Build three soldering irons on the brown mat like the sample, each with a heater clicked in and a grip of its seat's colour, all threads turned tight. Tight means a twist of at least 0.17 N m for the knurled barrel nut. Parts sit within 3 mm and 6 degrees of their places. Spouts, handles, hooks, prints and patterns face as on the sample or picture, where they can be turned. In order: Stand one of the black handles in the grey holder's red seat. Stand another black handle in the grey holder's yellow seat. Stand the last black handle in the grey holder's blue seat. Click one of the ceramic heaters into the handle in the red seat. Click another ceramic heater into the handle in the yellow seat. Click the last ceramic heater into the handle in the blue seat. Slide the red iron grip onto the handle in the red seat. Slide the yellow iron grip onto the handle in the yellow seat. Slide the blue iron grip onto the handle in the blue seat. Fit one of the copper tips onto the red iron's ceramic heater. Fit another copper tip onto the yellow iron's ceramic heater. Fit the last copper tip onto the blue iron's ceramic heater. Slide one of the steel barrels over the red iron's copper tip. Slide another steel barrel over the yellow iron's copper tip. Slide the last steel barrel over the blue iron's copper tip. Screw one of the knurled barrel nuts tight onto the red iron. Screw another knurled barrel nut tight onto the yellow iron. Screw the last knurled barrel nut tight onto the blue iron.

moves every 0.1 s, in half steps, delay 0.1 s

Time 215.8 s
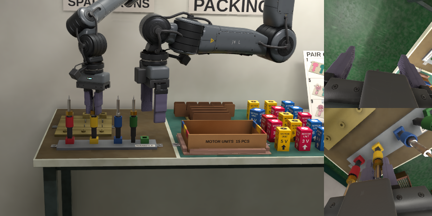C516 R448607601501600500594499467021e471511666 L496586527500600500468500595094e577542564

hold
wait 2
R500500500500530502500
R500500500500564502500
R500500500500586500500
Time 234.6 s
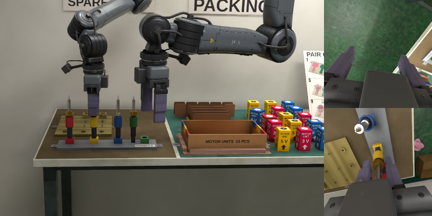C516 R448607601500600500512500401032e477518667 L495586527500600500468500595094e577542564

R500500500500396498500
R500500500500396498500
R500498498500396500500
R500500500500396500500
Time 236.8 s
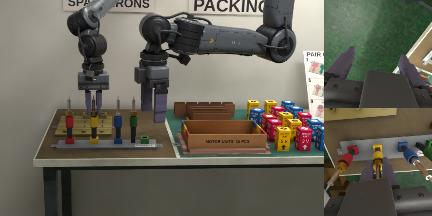C516 R448607602500600500598500520020e467506665 L495586527500600500468500595094e577542564

R500500500500584502500
R500500500500594502500
R500500500500600500500
R500500500500602500500
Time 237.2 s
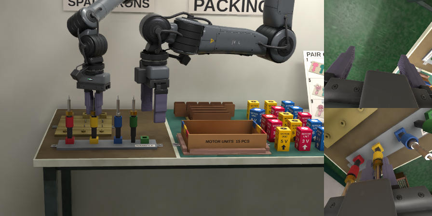C516 R448607602500600500593500462020e470510666 L496586527500600500468500595094e577542564

R500500500500602500500
R500500500500600500500
R500500500500600500500e526526499
R500500500500600500500
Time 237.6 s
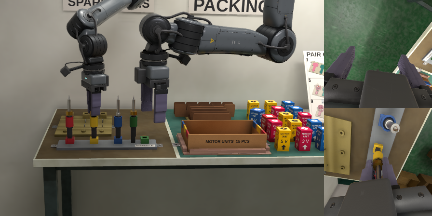C516 R448607602500600500540500408020e474515667 L496586527500600500468500595094e577542564

R500502500500602500500
R500502500502602500500
R500500500502600500500
R500500500500600500500
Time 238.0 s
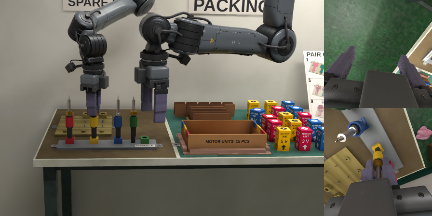C516 R448608601500600500464500407020e480520666 L495586527500600500468500595094e577542564

R500500500500602500500
R500500500500602500500
R500500500500600500500
R500500500500600500500e541526490
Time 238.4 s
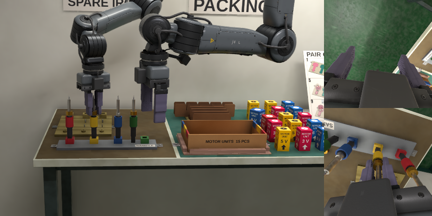C516 R447608601500600500409500458020e486525666 L495586527500600500468500595094e577542564

R500500500500602500500
R500500500500600500500
R500500500500600500500
R502502500500600500500
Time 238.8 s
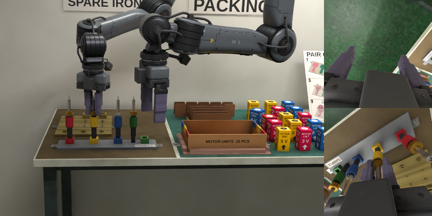C516 R447607601500600500403500524020e495531664 L495586527500600500468500595094e577541564

R502502500500600500500
R500500500500600500500
R500500500500600500500
R500500500500598500500
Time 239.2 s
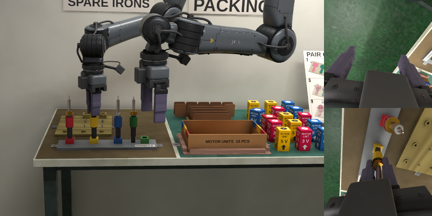C516 R447608602500600500456500590020e505535661 L495586527500600500468500595094e577541564

R502500500500588500500
R502500500500572500500
R500500500500542500500
R498500500500516500504
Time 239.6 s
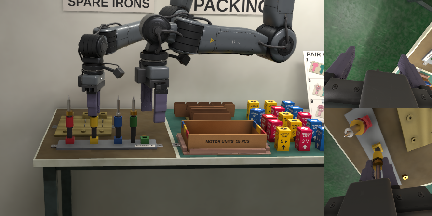C516 R448608602500600500513500599021e512537660 L495586527500600500468500595094e577541564

R498500500
hold
hold
hold
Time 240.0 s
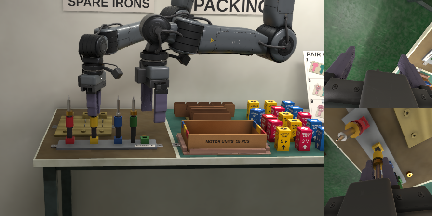C516 R448608601500600500525500597021e512537660 L496586527500600500468500595094e577541564

hold
R498500500500522500500
R498500500500542500500
R500500500500550502500
R502500500500546502500
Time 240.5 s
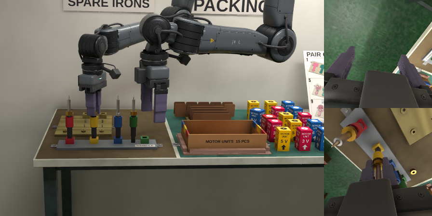C516 R447608601501600500539500592021e513537660 L495586527500600500468500595094e577541564

R502500500500528500500
R500500500500512500500
R500500500
hold
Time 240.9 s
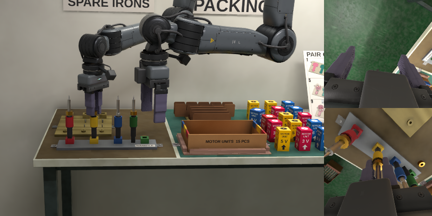C516 R448608601500600500557500582021e514538660 L495586527500600500468500595094e577541564

R500500500500502500513
hold
hold
hold
R500496500500502500500
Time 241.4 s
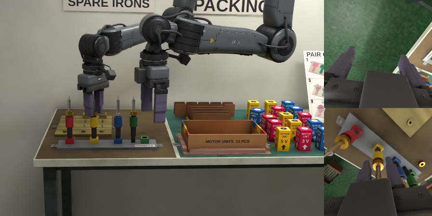C516 R448608602500600500557500582033e514538660 L495586527500600500468500595094e577541564

R500476500
R500452500
R500424500500502500500
R503408504500508500500
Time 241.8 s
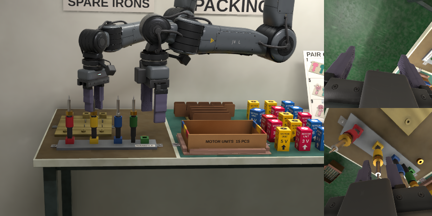C516 R448602601500600500558500581033e516538659 L496586527500600500468500595094e577541564

R517426522500520500500
R534462544502530498500
R546512558502536498500
R551550564500538500500
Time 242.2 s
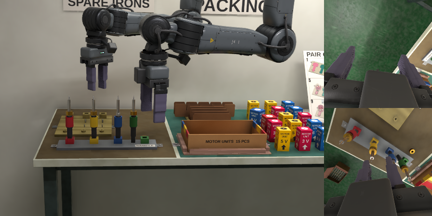C516 R451587606500600500569500573033e523540660 L495586527500600500468500595094e577541564

R558570559500538500500
R563574548500538500500
R570572527500536500500
R576572510500536500500
